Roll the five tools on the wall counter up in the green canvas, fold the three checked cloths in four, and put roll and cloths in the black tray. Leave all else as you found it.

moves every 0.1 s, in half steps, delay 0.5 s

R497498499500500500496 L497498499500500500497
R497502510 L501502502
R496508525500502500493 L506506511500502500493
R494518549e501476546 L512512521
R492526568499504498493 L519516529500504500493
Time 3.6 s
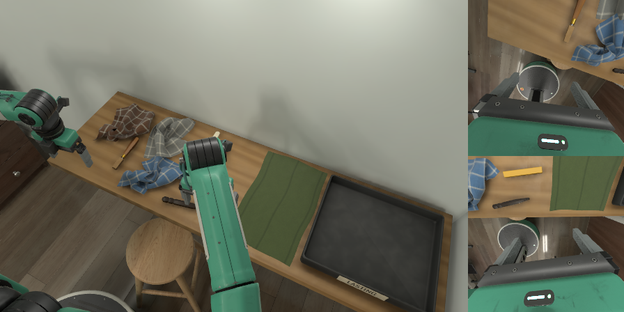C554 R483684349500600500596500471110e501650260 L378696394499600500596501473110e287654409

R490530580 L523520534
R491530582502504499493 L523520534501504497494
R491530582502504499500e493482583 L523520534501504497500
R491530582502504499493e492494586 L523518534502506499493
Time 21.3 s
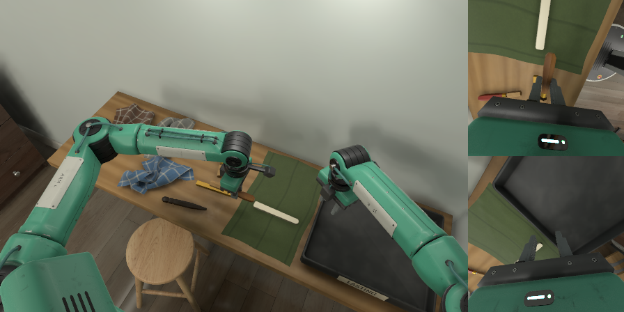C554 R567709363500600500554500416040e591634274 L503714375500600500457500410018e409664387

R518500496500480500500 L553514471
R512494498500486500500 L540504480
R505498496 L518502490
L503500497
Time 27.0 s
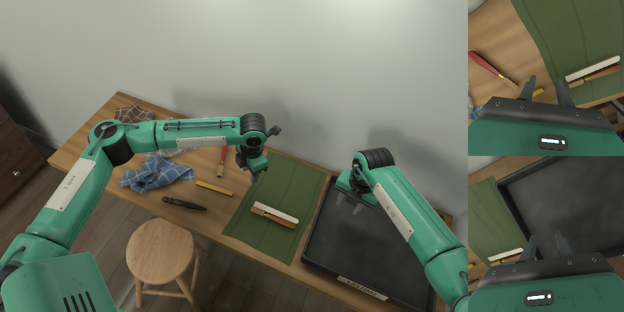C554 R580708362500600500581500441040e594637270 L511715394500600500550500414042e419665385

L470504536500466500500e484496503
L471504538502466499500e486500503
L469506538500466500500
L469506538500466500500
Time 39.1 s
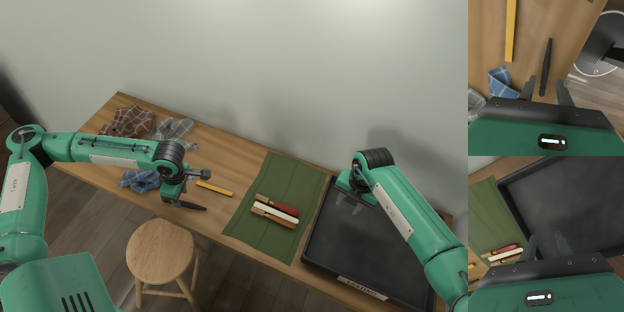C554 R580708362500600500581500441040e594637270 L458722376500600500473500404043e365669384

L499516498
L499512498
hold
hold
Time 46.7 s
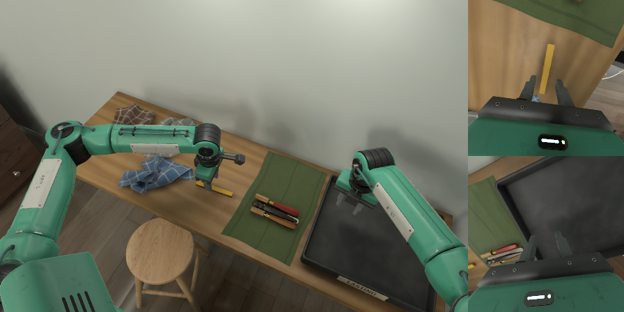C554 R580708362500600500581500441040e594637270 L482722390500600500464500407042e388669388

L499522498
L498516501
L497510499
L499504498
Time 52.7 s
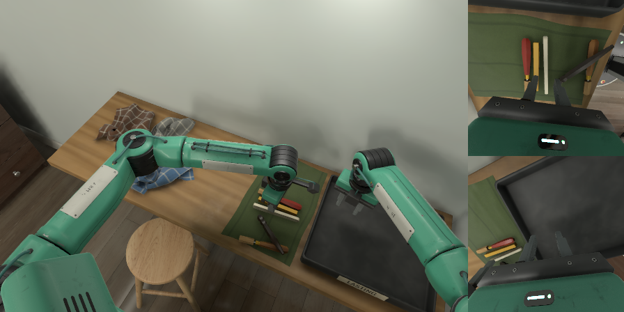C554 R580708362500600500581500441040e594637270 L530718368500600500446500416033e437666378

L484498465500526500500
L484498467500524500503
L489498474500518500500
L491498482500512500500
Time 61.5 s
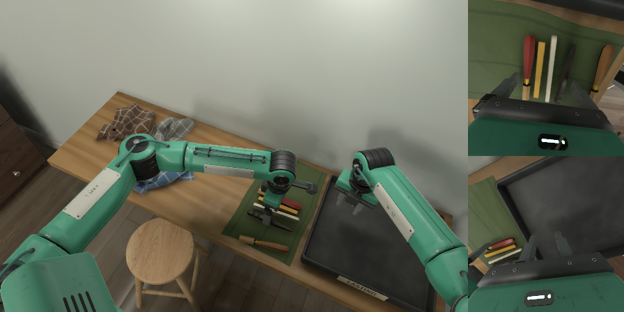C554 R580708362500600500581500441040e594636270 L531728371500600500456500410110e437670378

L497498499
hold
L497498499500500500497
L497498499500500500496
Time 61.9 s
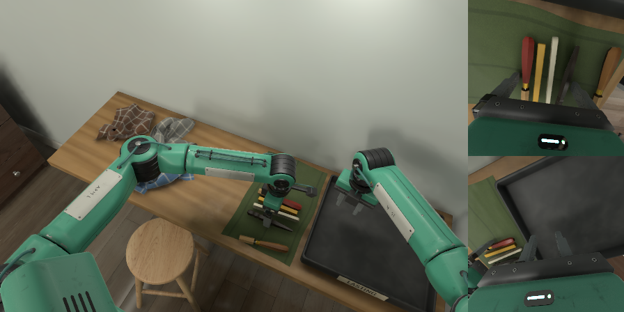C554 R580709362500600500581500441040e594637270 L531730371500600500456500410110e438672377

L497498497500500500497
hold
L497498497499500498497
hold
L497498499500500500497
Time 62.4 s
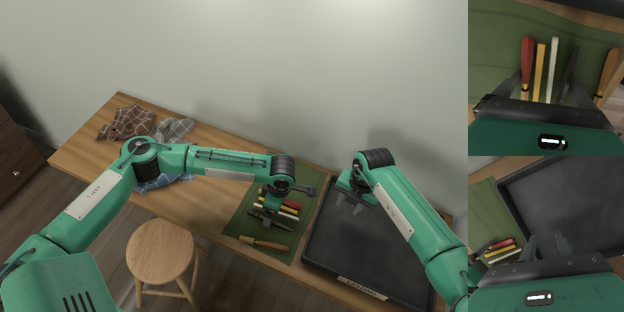C554 R580708362500600500581500441040e594637270 L531731371500600500456500410106e438672377

hold
L497498499500500500497
hold
L496498499502500499497
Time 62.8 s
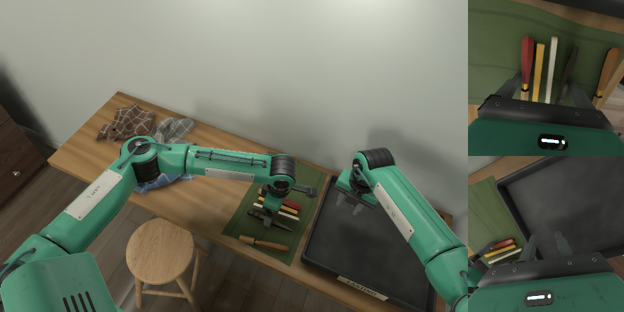C554 R580708362500600500581500441040e594637270 L531731370500600500456500410101e438672377

hold
L497496499500500500497
L497498497
L497498497500500500497
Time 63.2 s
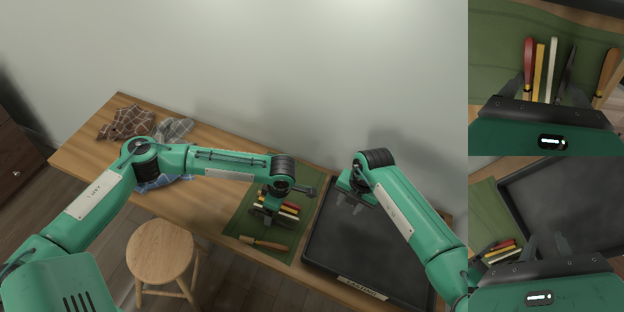C554 R580708362500600500581500441040e594637270 L531731370500600500456500410095e438672377

hold
hold
L497498499500500500497
hold
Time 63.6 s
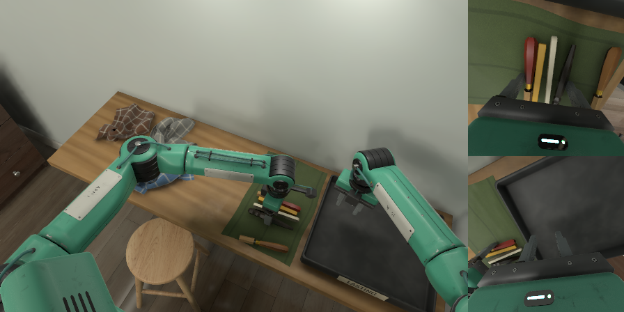C554 R580708362500600500581500441040e594637270 L531731370500600500456500410089e438672378

L497498499499500498497
hold
L497498499500500500497
hold
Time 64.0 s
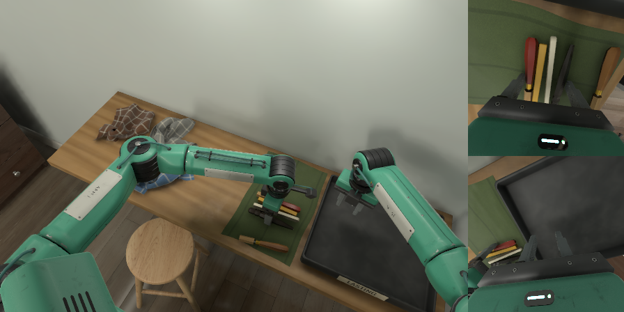C554 R580708362500600500581500441040e594637270 L531731370500600500456500410086e438672378

L497498499500500500497
hold
L497498497500500500497
L497498497
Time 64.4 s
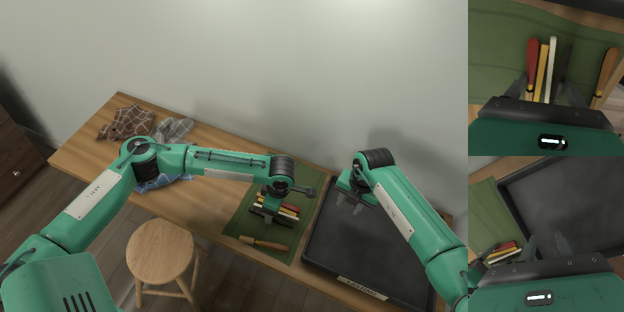C554 R580708362500600500581500441040e594637270 L531731370500600500456500410080e437672378

L497498499500500500497
L497498499
L497498499500500500497
hold
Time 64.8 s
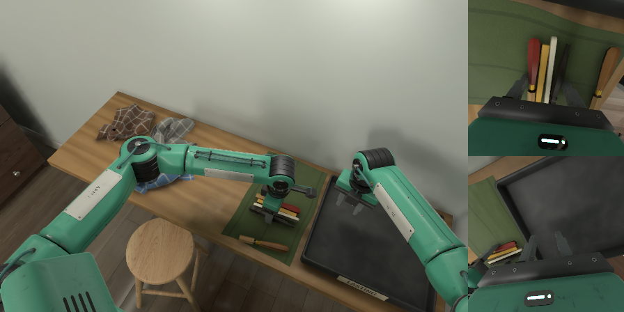C554 R580708362500600500581500441040e594637270 L531731370500600500456500410074e437672378

L497498499500500500497
hold
hold
hold
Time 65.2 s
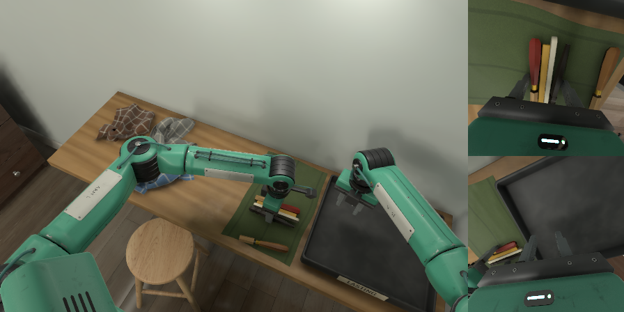C554 R580708362500600500581500441040e594637270 L531731370500600500456500410065e438672378

L495496498499500498509
hold
hold
hold
L499494498
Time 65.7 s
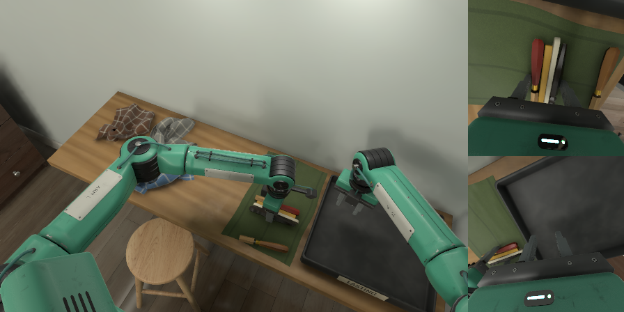C554 R580708362500600500581500441040e594637270 L531731370500600500456500410062e438672378

L501484497
L501474496
L500468494
L499468492
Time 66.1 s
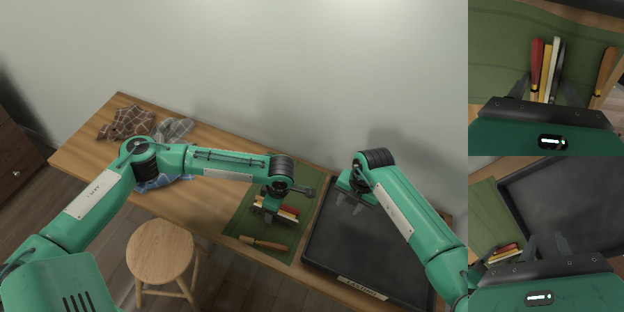C554 R580708362500600500581500441040e594637270 L530730369500600499456500410071e437672378

L500470494
L501480496
L499490498
hold
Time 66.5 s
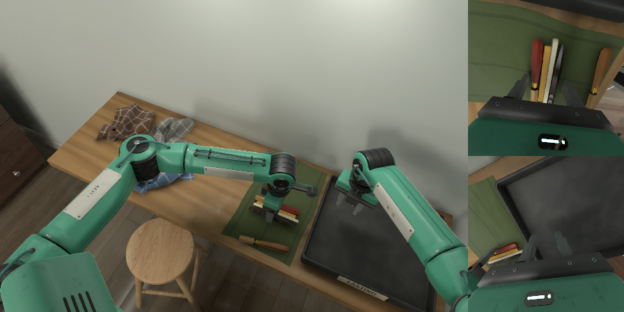C554 R580708362500600500581500441040e594637270 L531727369500600499456500410071e437671378

hold
L492492484502498499497
L488488466502494499496
L486486448500492500497e498494501
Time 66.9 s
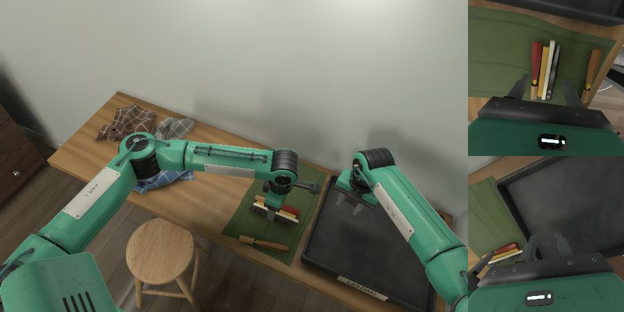C554 R580708362500600500581500441040e594637270 L532722368500600500456500410071e438668378

L482488436500490500500e500494500
L482492430500490500497e506494498
L481496428498488501500e505502496
Re498504507 L482504436498488501497
L483508445500488500500
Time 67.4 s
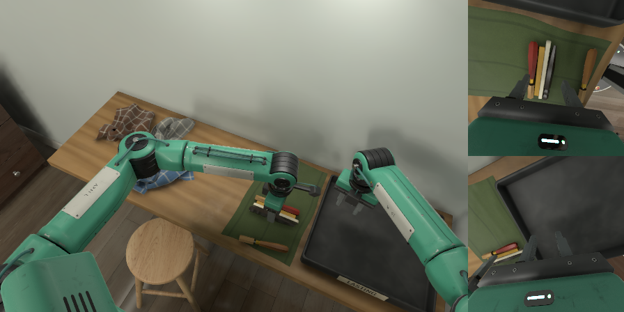C554 R580708362500600500581500441040e594637270 L530721363501600500459500409065e438668378

L485514458500490500497e504508499
L492504471500492500500e505500496
L494504483498496501497e504504499
L495500493e500502500
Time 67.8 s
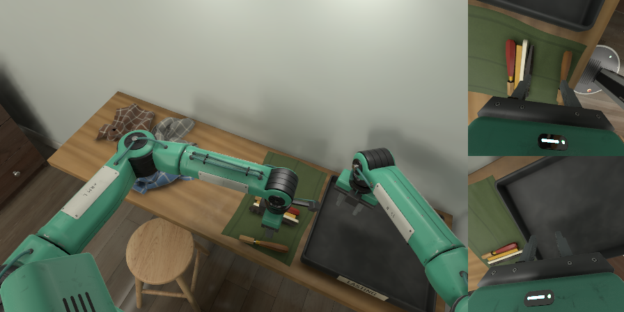C554 R580709362500600500581500441040e594636270 L527720351500600500465500406062e438667378

L496502499500500500497e498506501
hold
L497500499500500500497
hold
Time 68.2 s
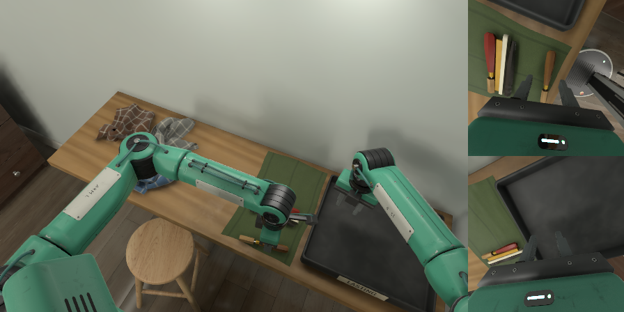C554 R580708362500600500581500441040e594636270 L525722342500600500473500404053e439668377

L497498499500500500497
L497504499
L497510499500500500497
L498520501
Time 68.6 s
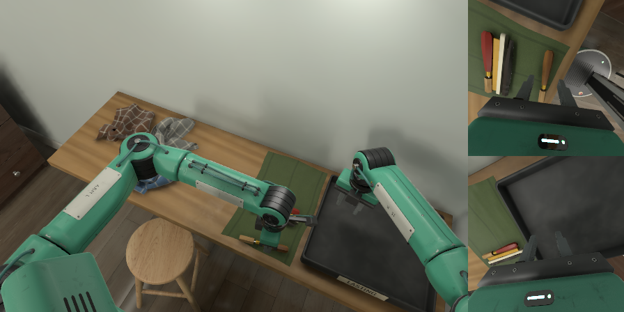C554 R580708362500600500581500441040e594637270 L525722341500600500473500404047e439669377

L498524501500500500497
L498524501
L498520501
L497516499500498500500
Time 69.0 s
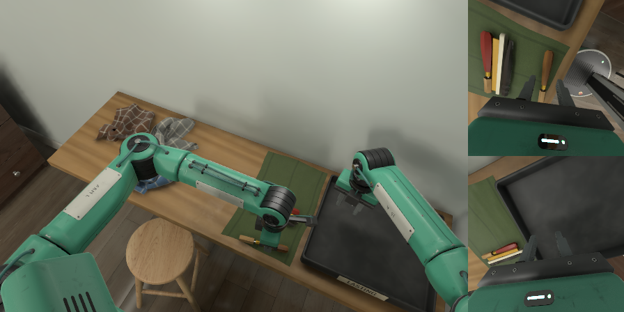C554 R580709362500600500581500441040e594637270 L525723341500600500473500404044e439669377

L497512499
hold
hold
hold
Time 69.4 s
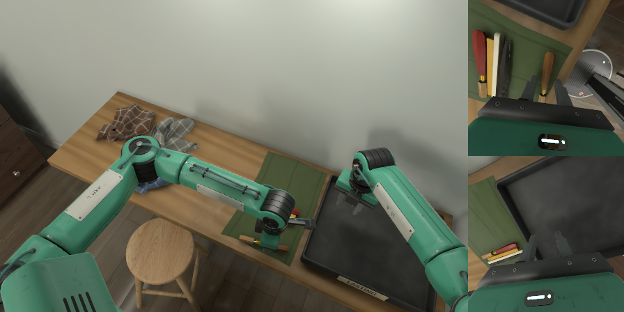C554 R580708362500600500581500441040e594637270 L525728342500600500473500404038e439672377

L497498499499500498495
hold
hold
L498498501502500499495
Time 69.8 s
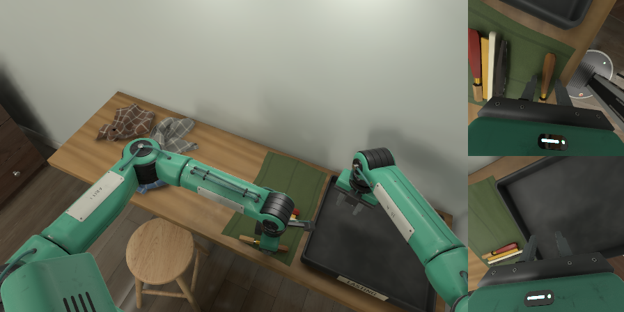C554 R580708362500600500581500441040e594637270 L525730342500600500474500403038e439673377

hold
L497498499500500500495
hold
L497498499500500500495
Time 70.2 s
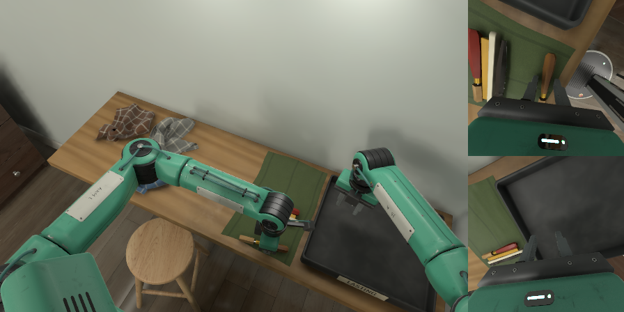C554 R580708362500600500581500441040e594637270 L525730342500600499474500403033e439674377

hold
L497498499500500500495
hold
L497498499500500500495
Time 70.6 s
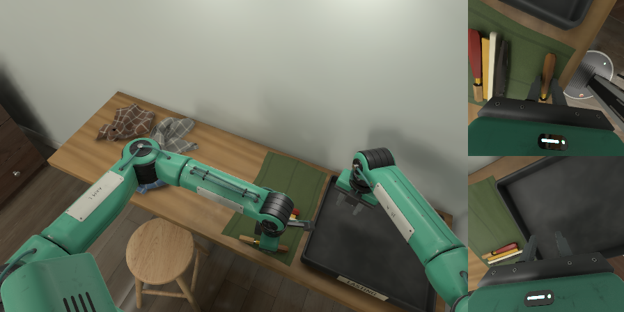C554 R580708362500600500581500441040e594637270 L525730342500600500474500403023e439673377

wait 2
L498486501
L498472501
L499462503
L500458506
L503466520500504500500
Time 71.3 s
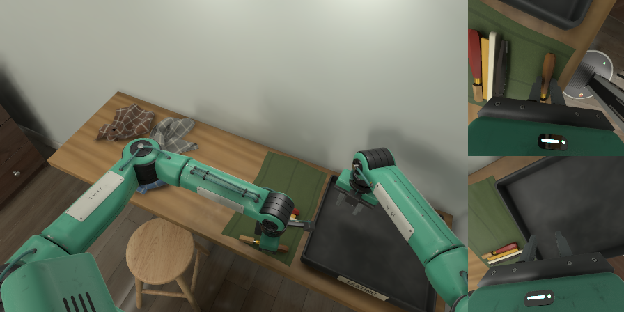C554 R580708362500600500581500441040e594637270 L525730342500600500474500403019e439674377

L510476535500510500500
L520484557500512500500
L526486574502512499500e509484497
L528490581502514499500e507488495
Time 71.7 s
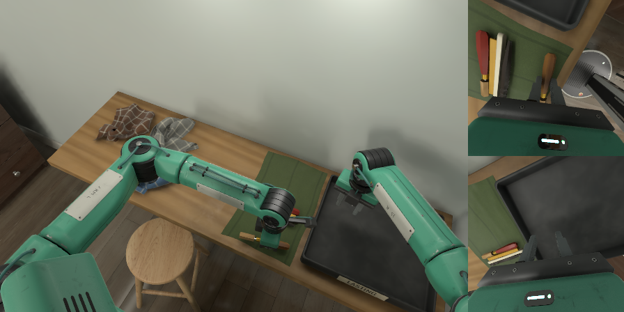C554 R580708362500600500581500441040e594637270 L525724342500600500474500403019e439670377

L528490579501514497500e513494493
L523496564501510497500e514500493
L514506546502508499500e514504493
L509512526e513504493
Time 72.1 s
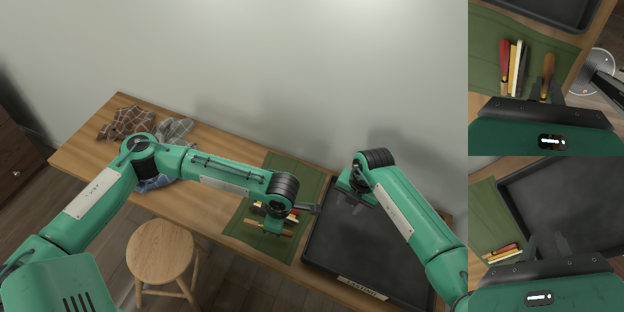C554 R580708362500600500581500441040e594637270 L529720352500600500468499405019e439668377

L503516514
L499518503
L498516501
L497512499
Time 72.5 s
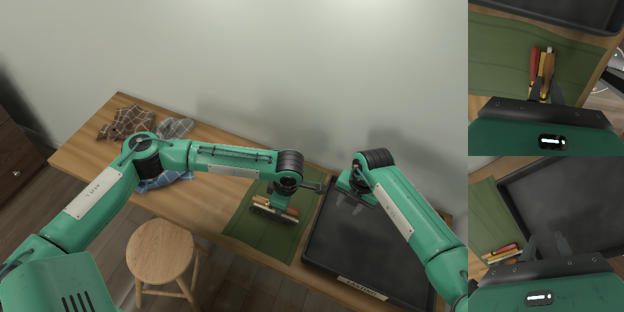C554 R580709362500600500581500441040e594636271 L534720367500600500459500409019e441666376

L497506499
L497502499
hold
hold
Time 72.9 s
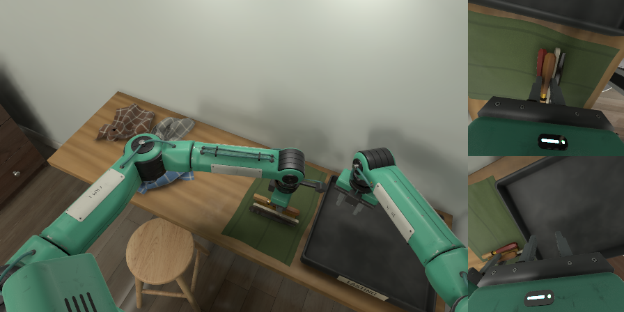C554 R580708362500600500581500441040e594637270 L535723369500600500458500409019e442668376

hold
hold
hold
L497498499500500500510
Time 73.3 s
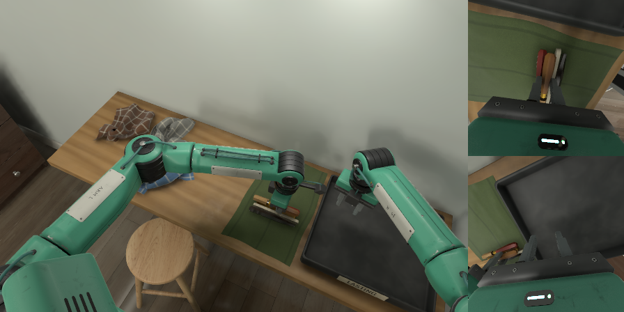C554 R580708362500600500581500441040e594637270 L536725370500600500458500409019e442669376

L497498499500500500507
hold
hold
hold
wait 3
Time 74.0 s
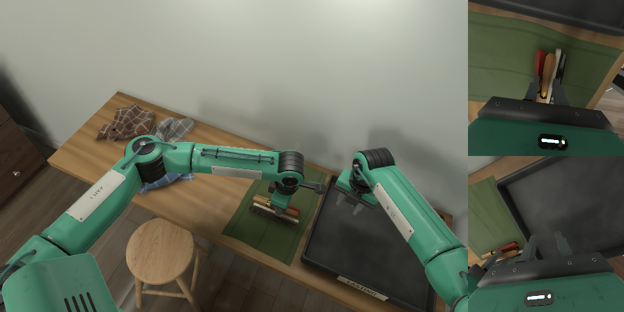C554 R580708362500600500581500441040e594637270 L536725370500600500458500409026e442669375

L496488499
R495498498500504500500 L495476498
R492498496500508500500 L496468499
R489496493499512498500 L494466500500500500503
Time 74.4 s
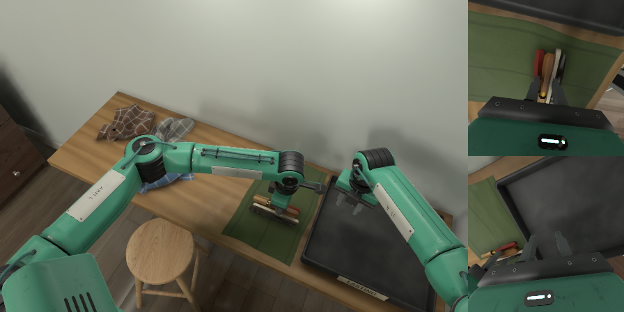C554 R580708362500600500581500441040e594637270 L536725369500600500458500409026e442669375

R486496490501520497500 L489472500
R483498489502528499500 L483482500
R480498484500532500500 L475490500
R478498478500532500500e502490493 L465492502500502500503
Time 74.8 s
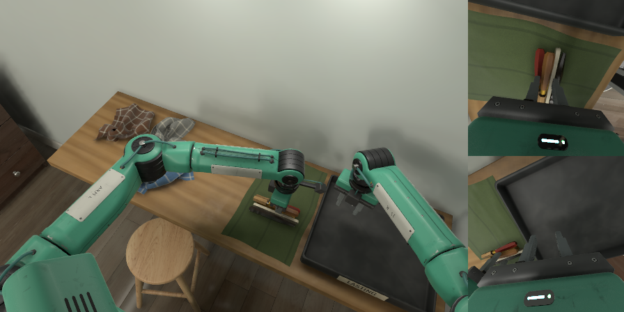C554 R579709362500600500580500440040e594637270 L535722369500600500458500409026e442667376

R472500476500532500500e502488489 L456494501
R469500473500532500500e502492489 L449494501
R468502469500532500500e502496489 L447496500
R465500468500534500500e504494486 L444494498500500500503
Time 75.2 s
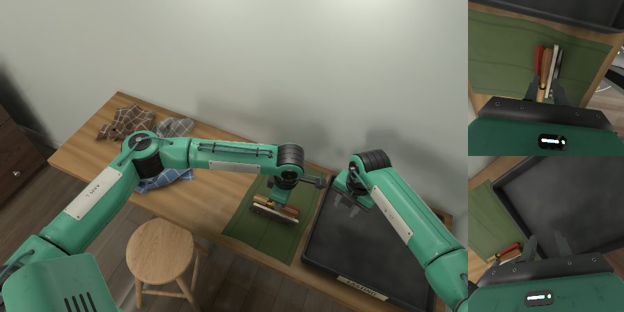C554 R577709360500600500571500430040e594636269 L534718369500600500458500409029e441666376

R463502466501534502500e502492487 L444496496
R461502467501532502500 L445496494
R461502467500532500500 L448498491
R461502467500532500500 L452496489498502501503
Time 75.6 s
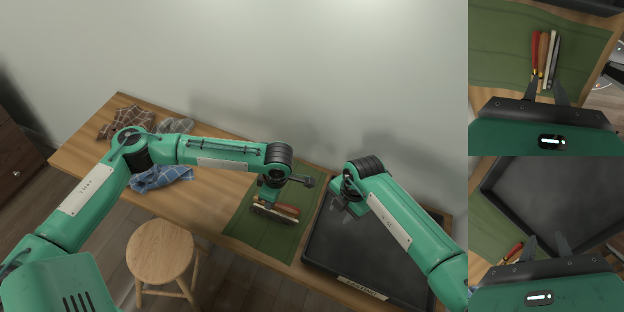C554 R572709355500600500553500415040e595634266 L526717370500600500457500410032e433665380

R459504468500534500500 L457498486
R460506470500534500500 L464498481
R458508472500532500500 L469500477
R457510475500532500500 L472502476e484496503
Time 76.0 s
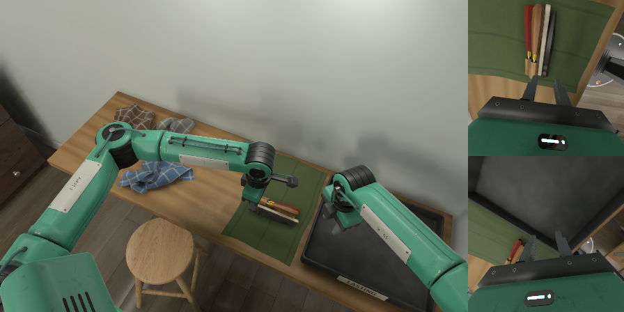C554 R565710348500600500531500405040e595632262 L515716369500600501457501410035e422665384

R452514477500532500500e492490513 L471506472e482500504
R448518478500532500500e491488518 L470508470
R446520479500532500500e491492522 L470510468
R446524479500532500500e490498527 L471512466
